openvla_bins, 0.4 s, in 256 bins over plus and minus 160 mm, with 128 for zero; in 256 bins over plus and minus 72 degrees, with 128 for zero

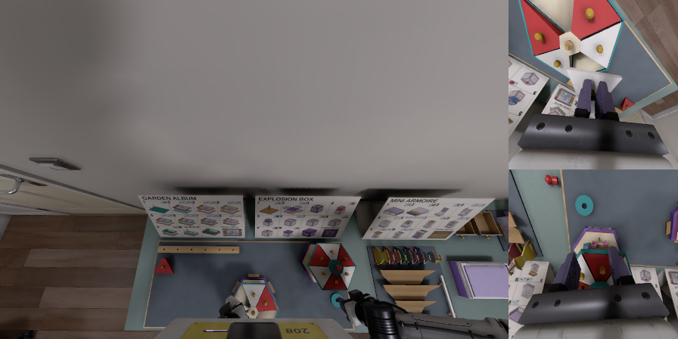R 337 465 656, 0 36 93, -97 23 -9, 48. L -67 474 612, 0 36 93, -87 45 -18, 10. Base. Head 0 69. Camera 995, 0 -36 -93

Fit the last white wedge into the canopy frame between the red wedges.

128 128 128 128 128 128 129 202 155 113 128 114 93 0 128 128 128 128 128
